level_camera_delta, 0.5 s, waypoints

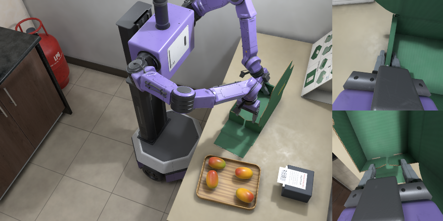R 287 1365 984, 2 100 0, 82 -2 -57, 73. L 431 1422 1187, 48 86 -20, -56 12 -82, 19. Base. Camera 2251, -6 79 60, 100 7 0

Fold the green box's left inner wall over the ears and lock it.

R500511500501500501501 L502513498503500497515 B500500500
